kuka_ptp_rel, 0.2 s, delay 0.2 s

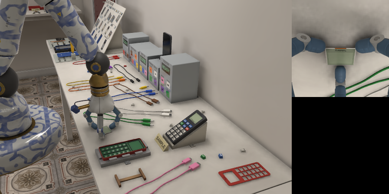R joints 7 14 -12 136 6 30 -94, 357 -93 1, 0 0 -100, 33 94 0, 48, tips 0 -32 132, 27 16 132, -27 16 132. Torso joints 457. Base. Camera 188 -949 567, 32 83 -45, 93 -36 0

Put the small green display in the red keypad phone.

GRIP(39.1)
SET_thumb({thumb_x 0.0, thumb_y 3.0, thumb_z 0.0})
SET_index({index_x -3.1, index_y -2.1, index_z -0.1})
SET_middle({middle_x 3.1, middle_y -1.5, middle_z 0.0})
